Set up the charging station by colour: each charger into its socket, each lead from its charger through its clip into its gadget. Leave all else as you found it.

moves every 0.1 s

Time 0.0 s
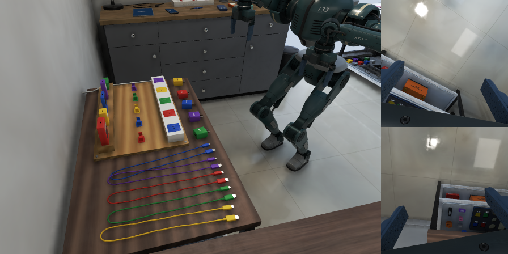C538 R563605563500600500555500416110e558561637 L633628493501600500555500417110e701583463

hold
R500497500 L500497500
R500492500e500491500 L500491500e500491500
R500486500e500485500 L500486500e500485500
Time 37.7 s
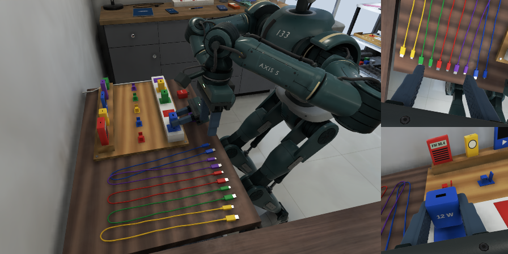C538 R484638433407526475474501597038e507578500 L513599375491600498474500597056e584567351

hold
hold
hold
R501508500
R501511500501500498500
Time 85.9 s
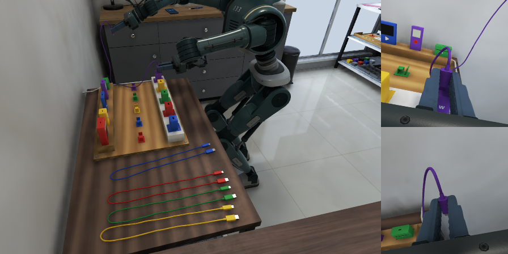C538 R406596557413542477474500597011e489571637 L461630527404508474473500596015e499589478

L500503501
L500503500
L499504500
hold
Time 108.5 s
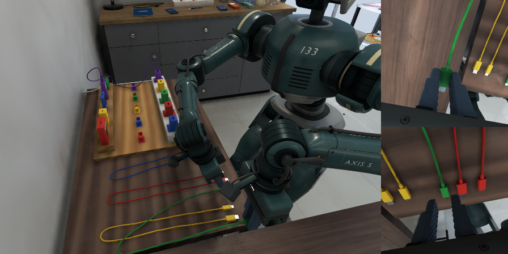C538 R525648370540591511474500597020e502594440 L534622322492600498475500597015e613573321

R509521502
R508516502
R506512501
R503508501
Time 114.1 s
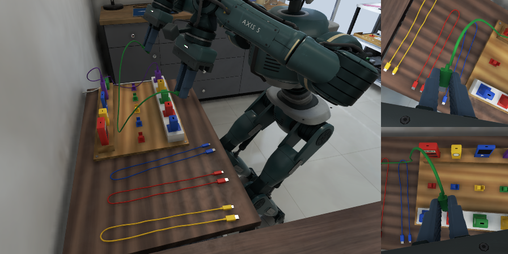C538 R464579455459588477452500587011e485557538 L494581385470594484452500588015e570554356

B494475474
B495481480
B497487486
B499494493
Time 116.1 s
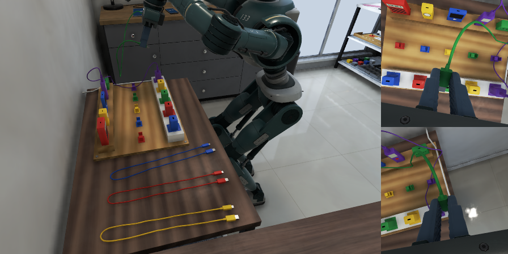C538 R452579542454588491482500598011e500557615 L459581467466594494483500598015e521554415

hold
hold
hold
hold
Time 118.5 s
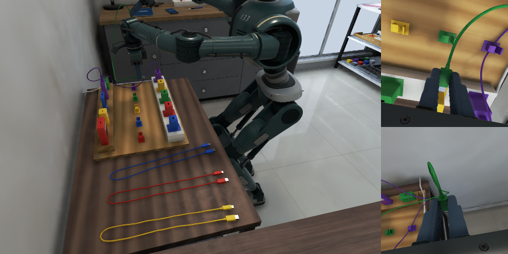C538 R429579566426564480474500597011e512569635 L445628499504600501476500597015e499575449

L497548506502498492500
L499541502501499495500
L500530500500499497500
L500516500500500499500
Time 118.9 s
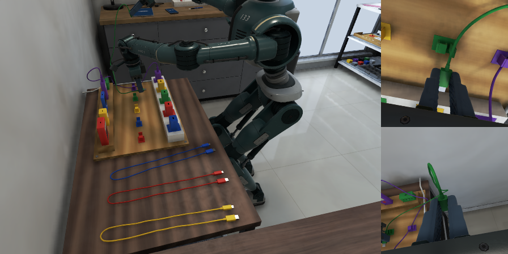C538 R429579566426565480474500597011e511569635 L444646500513599503474500597015e499585456

hold
hold
hold
hold
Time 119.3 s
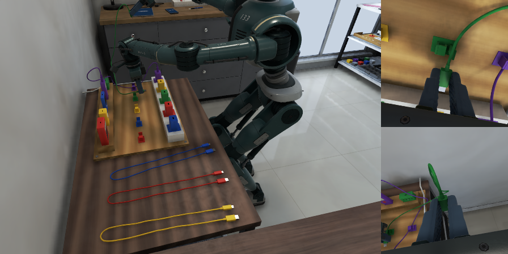C538 R429579566426565480474500597011e511569635 L444647500513599503475500597015e499586456

hold
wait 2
L500503500
L500507500500500499500
L500511500
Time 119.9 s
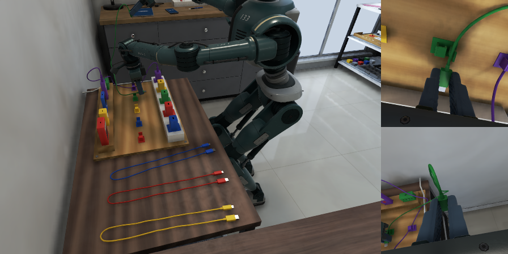C538 R429579566426565480474500597011e511569634 L444649500514599503475500597015e499587457

L500511500
L500511499e500502501
L501509499
L500506499
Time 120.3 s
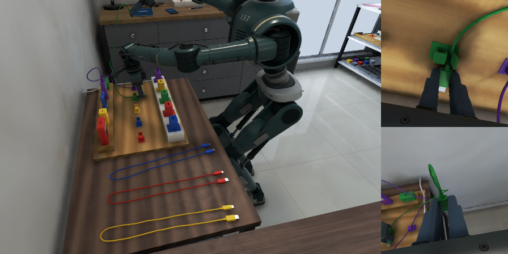C538 R429579566426565480474500597011e511569634 L444653500514599503475500597015e499588457

L501503498
L501501497
L501500494
L502500493
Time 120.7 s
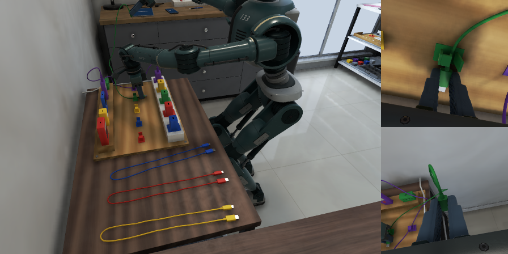C538 R429579566426565480474500597011e511569634 L445653499514599503475500597015e499588456

L502499492
L502497495
L501495499
L502494502
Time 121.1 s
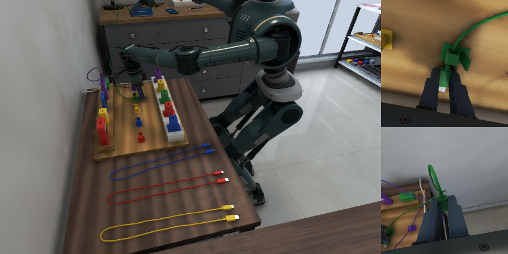C538 R429579566426565480474500597011e511569634 L445652497514599503475500597015e499588453

L503493503
L503495502
hold
L500498500
hold
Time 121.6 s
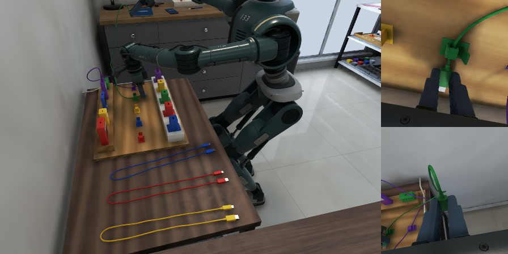C538 R429579566426565480474500597011e511569634 L446651497514599503475500597015e499587452

hold
Le500507501
Le502514500
Le502519502
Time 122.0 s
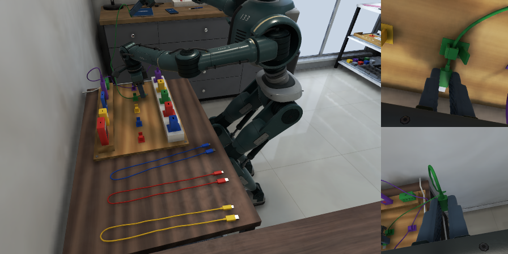C538 R429579566426565480474500597011e511569635 L446651497514599503475500597015e500590453

Le502518503
Le503519505
Le504519505
Le503519508
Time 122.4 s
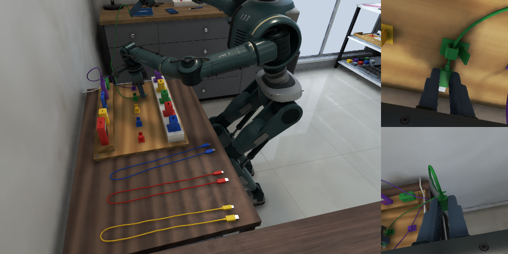C538 R429579566426565480474500597011e511569635 L446651497514599504475500597015e501598454

Le504518509
Le504517510
L500498501e504515510
R497502495499500502500 L501493500499499505500e503510498
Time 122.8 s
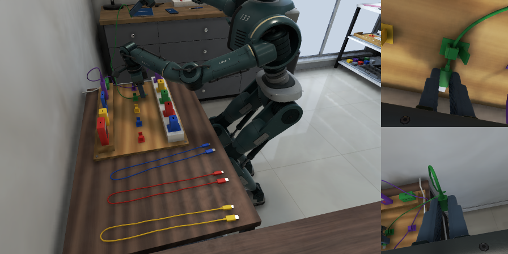C538 R429579566426564480474500597011e511569635 L446651497514599503474500597015e503606458

R494505489499500503500 L503486499497500510500
R492508484499500504500 L505480498496500515500
R491508482499500504500 L505475498496500518500
R490509481499500504500 L505478497496500519500
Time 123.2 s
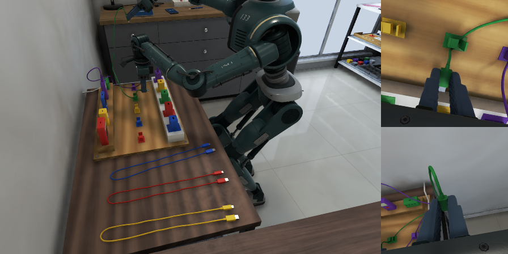C538 R425583560423560479474500597011e508571632 L448643497492600498474500597015e505609451

R490509481499500504500 L506480496495500519500e505499476
R491509481499500505500 L508481495495500519500e504493474
R490509481499500504500 L509480493495500519500
R490510481499500504500 L510482492496500518500
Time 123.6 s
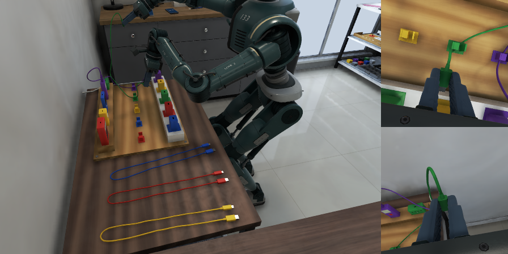C538 R421587551419555478474500597011e504573627 L452634494465593490474500597015e508607440

R490509481499500504500 L510483492495500518500
R490509482499500504500e491504488 L511484491495500518500
R490509482499500504500e491502487 L512485490495500518500
R490509481499500504500 L512486488496500518500
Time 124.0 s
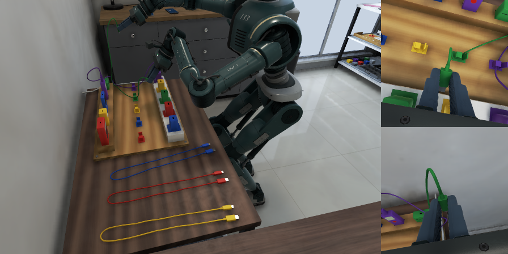C538 R417590545417551478474500597011e500575621 L456628491444582485474500597015e511607433

R490509481499500504500 L512487488495500519500
R490509482499500504500 L512487487495500519500
R491509482499500504500 L513488487495500519500
R492507484499500504500 L513489487495499519500
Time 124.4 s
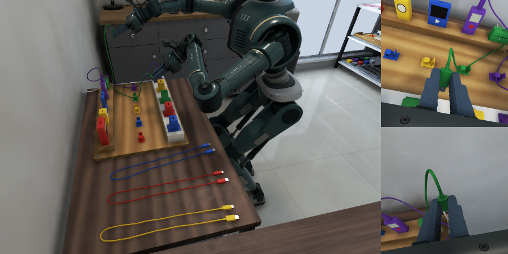C538 R413594536414545477474500597011e496578615 L462622485422559479475500597015e515607425

R494506488499500504500 L514491487495499519500
R497503494 L516494488495500518500e514509487
R499501498 L517499489495500518500e516513487
L516506492495500519500
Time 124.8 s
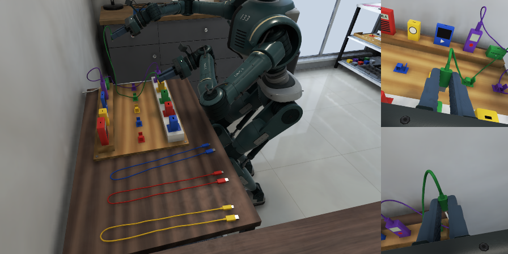C538 R412596533413542477474500597011e495580612 L469621480409535476474500597015e521610420

L514512496495500520500
L510513499496500519500
R500500500 L506511501496500518500e513521504
L503506501497500512500e511518503
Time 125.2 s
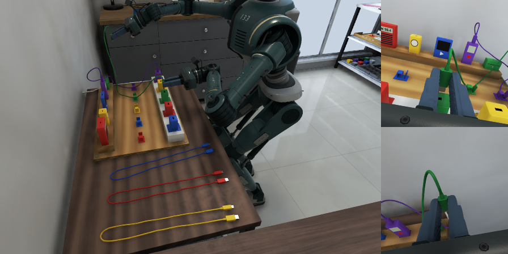C538 R412596533413543477474500597011e495580612 L472626480404509474474500597015e526617419

L502503501e505508502
L500499500500500501500
hold
L500500500
hold
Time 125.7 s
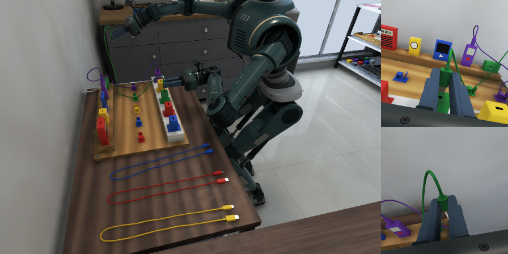C538 R412596533413543477474500597011e495580612 L473626480404507474474500597015e527619419

L500502500
L500507499e506506499
L500510498e509509499
L500508499e508509500
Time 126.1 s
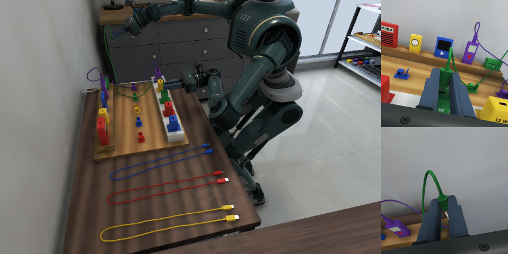C538 R412596533413543477474500597011e495580612 L473629480404507474474500597015e529621419

L500506500500500499500e506506500
L500506500
L500507500
hold
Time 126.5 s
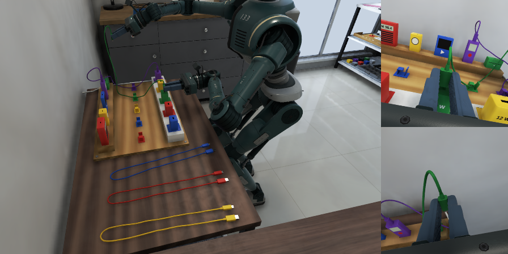C538 R412595533413542477474500597011e495580612 L473630480404506474474500597015e531623419

L500505500500500498500
hold
hold
L500507500
L500511500
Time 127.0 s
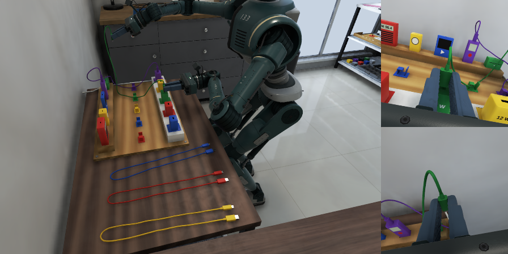C538 R412595533413542477474500597011e495580612 L473630480404506474474500597015e531623419

L500514500500500496500
L500516500
L500515499500500494500
hold
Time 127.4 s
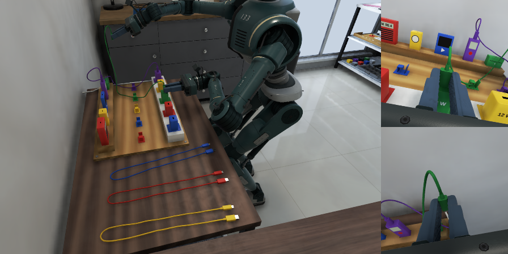C538 R412595533412542477474500597011e495580612 L473632480404507474474500597015e531623420

hold
L500506499500500498500
L500502499500500499516
hold
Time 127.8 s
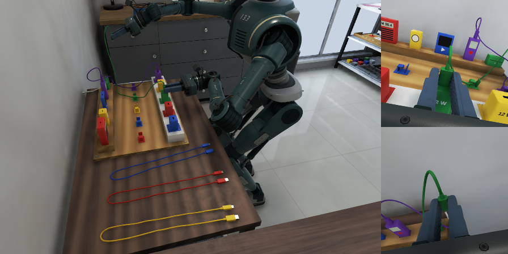C538 R412596533413543477474500597011e495580612 L473632480404507474474500597017e532623420

L500500500500500500500
L500499500
L500499500500500499497
L504493501501501492500
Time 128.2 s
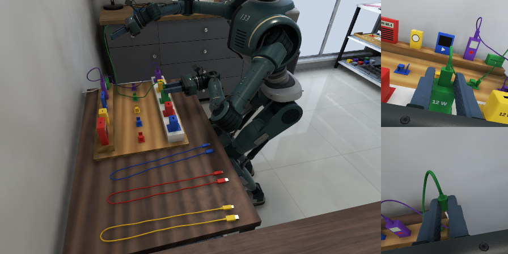C538 R412595533413543477474500597011e495580612 L473632480404509474474500597028e532623419

L508485502502502485500
L509478502503503482500
R500502499 L506475501503503482500
R497512491 L504473501503503482500
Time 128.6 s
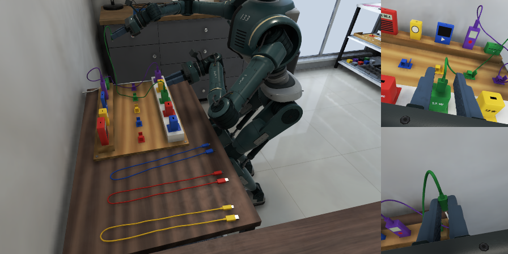C538 R412596533413542477474500597011e495580612 L476622480408534479478502598028e529619418

R494523482500500501500 L502473500503503482500
R493532474 L501474496503503481500
R492536471 L501475492503503481500
R491538471 L501478488503503482500e491470490
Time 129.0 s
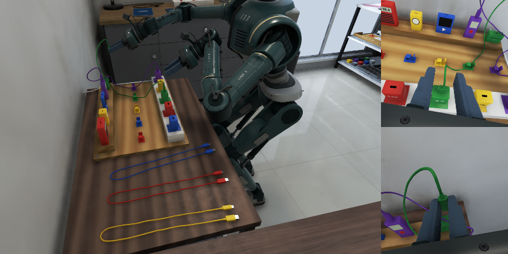C538 R409610522412542477474500597011e492586603 L477611478420558485483502599028e523612419

R490540473 L501481483503503482500e497462480
R487541477500500501500 L501484478503503481500e506460473
R485540481 L501487476503504481500e513463473
R486534488 L501489475503503481500e516465474
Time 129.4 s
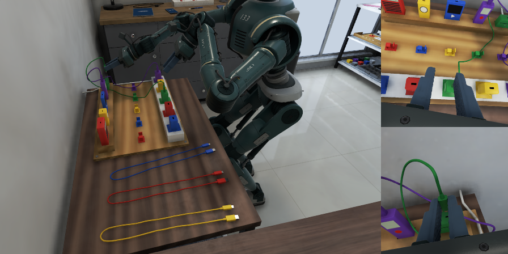C538 R404624514412541477474500597011e490595591 L477605470435575490488502599028e525596409

R488526494 L501489475503503482500e517467478
R493514499 L501489475502502487500e519473480
R498505500 L501490475501501493500e519484484
L501492479
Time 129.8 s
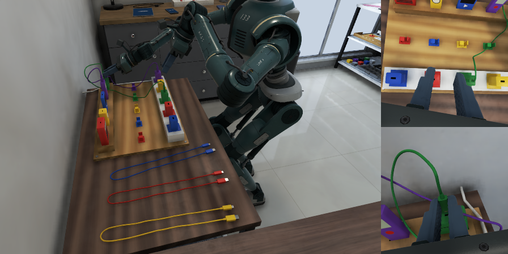C538 R401631512412541477474500597011e491598587 L477600460450586495491500600028e532586401

L500494484
L500497491
hold
hold
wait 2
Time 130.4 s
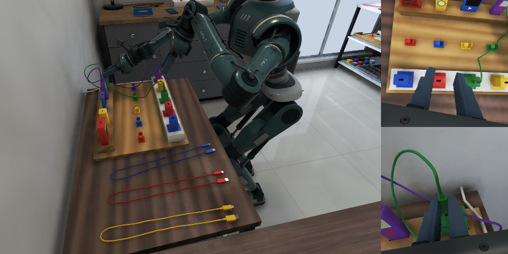C538 R401631512412541477474500597011e491598587 L477599455450586495491500600028e536585399

hold
L500501500
hold
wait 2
R500504499
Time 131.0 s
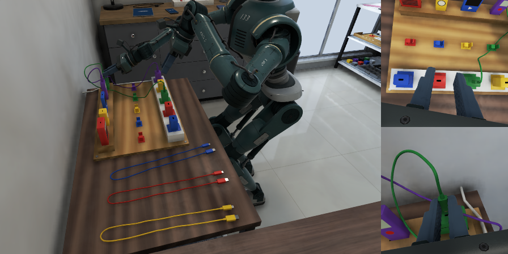C538 R401631512412541477474500597011e491598587 L477599455450586495491500600028e536585399

R501507499500501500500
R501508499
R500506500
R500505500
